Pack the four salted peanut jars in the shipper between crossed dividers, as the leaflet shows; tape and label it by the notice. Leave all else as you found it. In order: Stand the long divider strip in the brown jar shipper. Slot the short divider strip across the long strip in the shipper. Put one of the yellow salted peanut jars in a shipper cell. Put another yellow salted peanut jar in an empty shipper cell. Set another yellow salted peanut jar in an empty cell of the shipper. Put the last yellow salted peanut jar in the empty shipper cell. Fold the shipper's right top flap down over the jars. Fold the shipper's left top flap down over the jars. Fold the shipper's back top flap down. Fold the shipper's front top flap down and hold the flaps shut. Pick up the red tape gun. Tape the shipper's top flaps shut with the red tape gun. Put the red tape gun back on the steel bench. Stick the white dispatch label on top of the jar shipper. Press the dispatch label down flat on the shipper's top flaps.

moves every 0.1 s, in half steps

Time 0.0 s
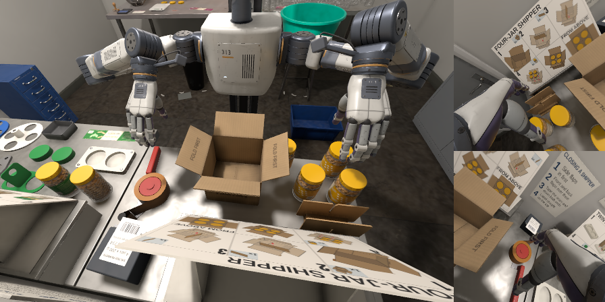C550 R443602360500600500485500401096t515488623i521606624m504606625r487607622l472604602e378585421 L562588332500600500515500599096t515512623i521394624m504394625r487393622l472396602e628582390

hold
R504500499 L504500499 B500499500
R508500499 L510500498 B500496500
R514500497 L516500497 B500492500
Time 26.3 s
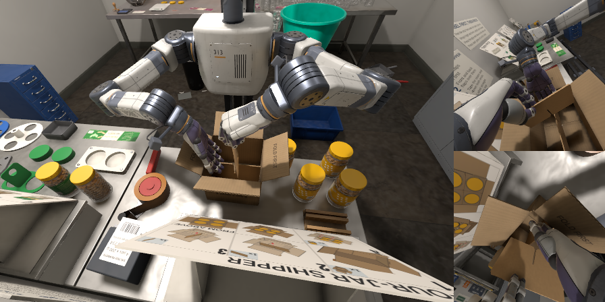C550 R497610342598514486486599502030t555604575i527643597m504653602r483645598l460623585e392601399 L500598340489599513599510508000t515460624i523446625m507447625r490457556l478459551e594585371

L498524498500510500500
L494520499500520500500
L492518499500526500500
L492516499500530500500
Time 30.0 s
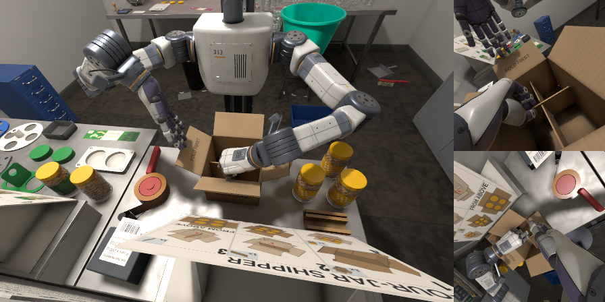C550 R474583348596527495473594480030t555604575i527643597m504653602r483645598l460623585e383586406 L498630340493599516597510480008t515465624i523442625m506442625r490457556l478459551e590601370

R462508517471480521500 L498432500i500497500m500496500r500502506
R464510517471482521500 L498428500r500503504
R464512515473482521500 L500414500r500501505l500500502
R464512515473480521500 L506404499500498498500r500499503e493448493
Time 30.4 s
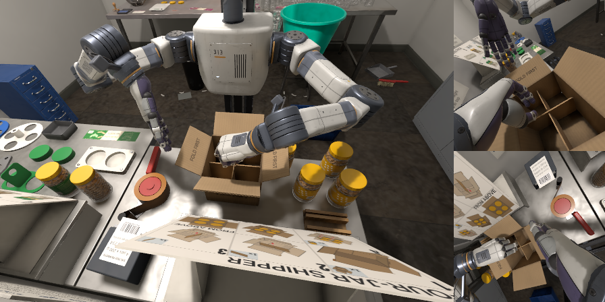C550 R466585351591541501464583458030t555604575i527643597m504653602r483645598l460623585e379586411 L498614340493599515597510480014t515468624i523439625m507438625r490461563l478461556e588595368

R464512517473480521500 L528412497499488496500r500499503l501500502e515448503
R465510519471480521500 L554432494497476496500e546460518
R465512519471480521500 L576462492495468495500l500500502e571478534
R466510516473480521500 L584486491495464495500l500500502e579488543
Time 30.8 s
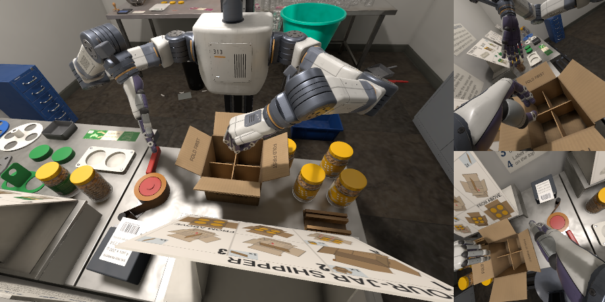C550 R459588355584554504460566437030t555604575i527643597m504653602r483645598l460623585e374586417 L507600339493599512600508494014t515468624i523439625m507438625r490460566l479461558e596587371

R464510517473482521500e477498539 L586500490495462493500
R462510517473482521500 L586500490495462495500
R463510519473480521500 L586498490495462493500
R465512519473480521500 L586500490495462493500
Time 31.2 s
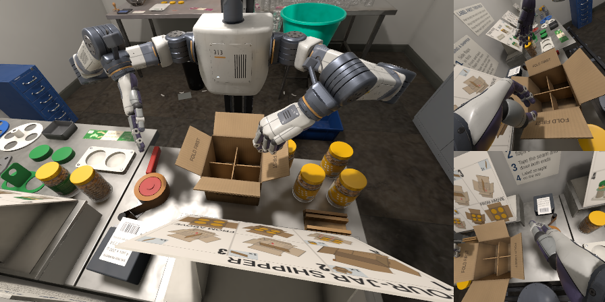C550 R452590358575566503461549422030t555604575i527643597m504653602r483645598l460623585e369587425 L523600337494600508598504518014t515468624i523439625m507438625r490460566l479461560e611585382

R465512519471480521500 L584500491495462493500
R465512519471482521500 L584500491495462495500
R465514521473482521500 L586502490495462495500
R465512521473480521500 L584508491495464495500
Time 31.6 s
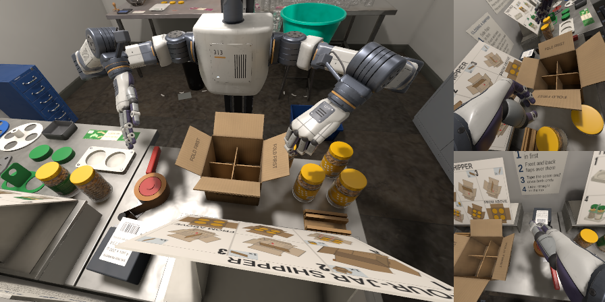C550 R443593362563578498468524408030t555604575i527643597m504653602r483645598l460623585e365588436 L543600335497600502588501547014t515468624i523439625m507438625r490460566l479461560e622585393

R465512519471480521500 L574534491497472494500
R465512519473480519500 L556562494497482494500
R468512516477484518500 L538576495499490496500e528512540
R474510513481486516500 L524570498
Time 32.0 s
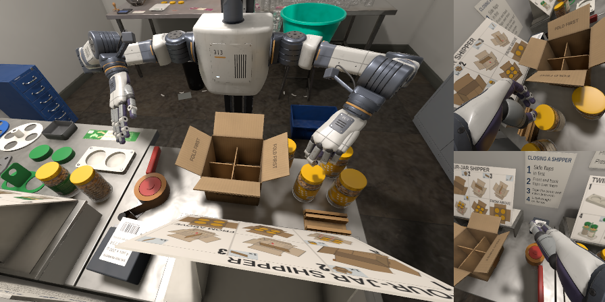C550 R436596365552585491479502402030t555604575i527643597m504653602r483645598l460623585e361589449 L555610334500600500580500559014t515468624i523439625m507438625r490460566l479461560e629588402

R483506509487492508500 L512546498500500500500
R492502503494496503500 L504520499
hold
hold
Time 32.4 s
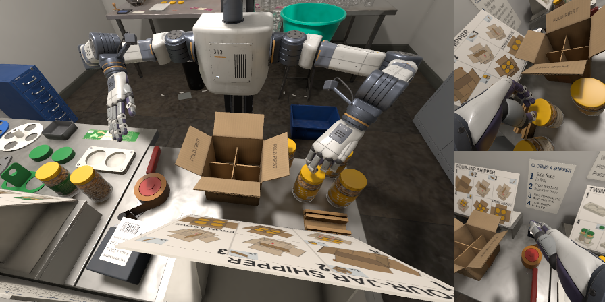C550 R433597366549586487483495402030t555604575i527643597m504653602r483645598l460623585e361589453 L557616334500600500580500559014t515468624i523439625m507438625r490460566l479461560e630589405

hold
hold
Lt500505501i501493501m499503497
Lt500518503i499479503m499514485
Lt500532501i497467501m499518468
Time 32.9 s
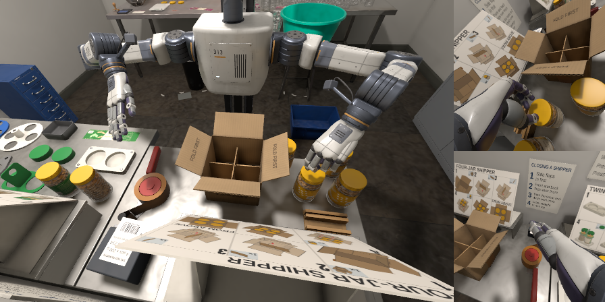C550 R433597366549586488483495402030t555604575i527643597m504653602r483645598l460623585e361589453 L557616334500600500580500559028t515480627i523423628m506449614r490460566l479461560e630589405

Lt500536497i493467497m500511461
Lt500527496i493478495m501503472
Lm501501486
Lm500501494
